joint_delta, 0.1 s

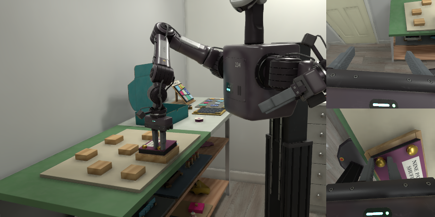R joints 122 20 -129 114 -54 18 -33, 419 -83 79, 0 0 -100, 52 -85 0, 27. L joints 94 135 -67 114 -61 49 -130, 319 501 332, 76 -42 -49, -58 -78 -23, 110. Torso joints 718. Base. Camera 738 1137 491, -26 -94 -20, -96 28 -5

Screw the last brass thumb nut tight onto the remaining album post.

R499503503502496499230500 L500500501500500501500500 B500500500
